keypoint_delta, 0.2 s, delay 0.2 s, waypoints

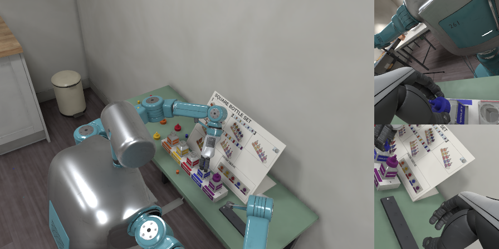R 288 939 602, 0 100 -1, 52 1 86, 25, tips 15 27 124, 24 67 125, 6 66 125. L 134 989 876, 1 100 0, 21 0 98, 24, tips 15 -28 124, 24 -67 125, 6 -68 125. Base. Camera 1092, 4 66 75, 100 -6 0

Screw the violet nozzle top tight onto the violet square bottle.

R500500500503500504498500496t500500500i500500500m500500500 L500500498512500476484500526t501476492i498513496m499513495 B499500500
